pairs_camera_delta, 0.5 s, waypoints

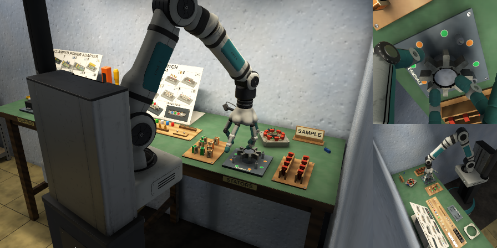R 214 72 1231, -1 92 38, 95 13 -27, 58, tips 0 -35 147, 113 -37 129, 22 31 147, -22 31 147, -113 -37 129. Base. Camera 644, 0 -92 -40

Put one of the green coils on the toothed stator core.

position x=-110 y=-6 z=+38 rotation rx=-4.4 ry=-40.3 rz=-16.2 grip=-28 thumb thumb_x=+0 thumb_y=+13 thumb_z=+0 index index_x=+0 index_y=+0 index_z=+0 middle middle_x=-9 middle_y=-13 middle_z=+0 ring ring_x=+9 ring_y=-13 ring_z=+0 little little_x=+0 little_y=+0 little_z=+0 | base forward=+0 left=+0 turn_left=+0.0
